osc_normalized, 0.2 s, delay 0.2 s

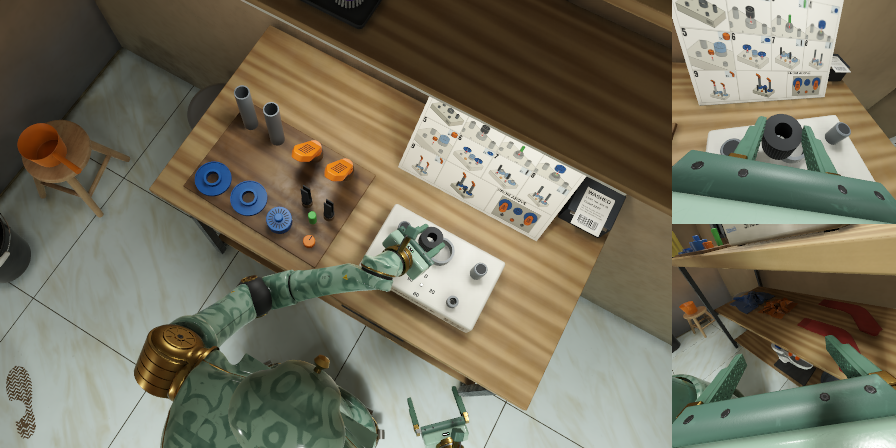R 287 -258 702, 68 63 -38, 70 -71 5, 110. L 582 -52 966, 79 -31 -53, -37 -93 -1, 49. Base. Camera 144 -47 2266, 26 15 -95, 51 -86 0

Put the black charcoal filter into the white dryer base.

[0.000, 0.000, 0.000, 0.000, 0.000, 0.000, -1.00, 0.011, -0.035, -0.043, 0.007, -0.002, -0.014, 0.29, 0.000, 0.000, 0.000]
